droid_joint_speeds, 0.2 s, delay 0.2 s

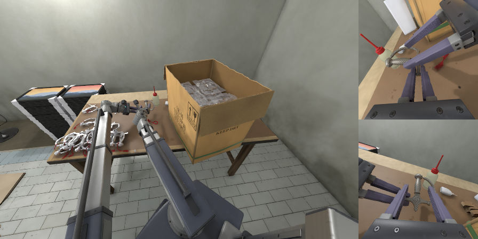R joints 21 37 37 -54 -31 -134, 650 -504 100, 66 -69 -30, -67 -72 20, 53. L joints -33 221 231 62 -86 69, 665 -480 60, -42 -78 -47, -72 60 -34, 12. Torso joints 423. Camera 11 -68 640, 44 -59 -68, -80 -60 0

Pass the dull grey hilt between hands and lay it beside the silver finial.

[0.00, -0.002, -0.002, -0.01, 0.00, 0.01, 0.33, 0.00, 0.000, 0.000, 0.00, 0.00, 0.00, 1.00, 0.000]
